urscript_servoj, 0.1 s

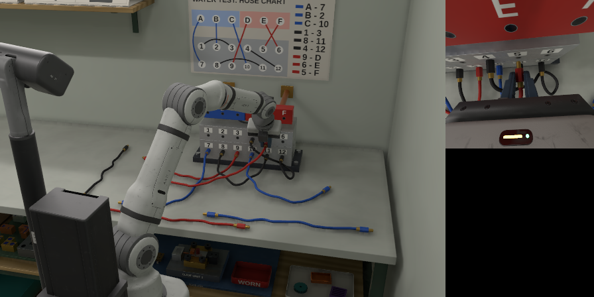R joints 20 29 84 22 40 -39, 723 -183 976, 52 6 -85, 11 -99 -1, 15. Torso joints 377. Base. Camera -847 -581 1739, 85 30 -44, 33 -94 -1
servoj([0.3460, 0.5051, 1.4725, 0.3753, 0.6978, -0.6880])
rq_move(221)
set_torso([0.377])
set_base([0.000, 0.000, 0.0000])

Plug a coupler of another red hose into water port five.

servoj([0.3398, 0.5210, 1.4447, 0.3679, 0.7059, -0.6751])
rq_move(255)
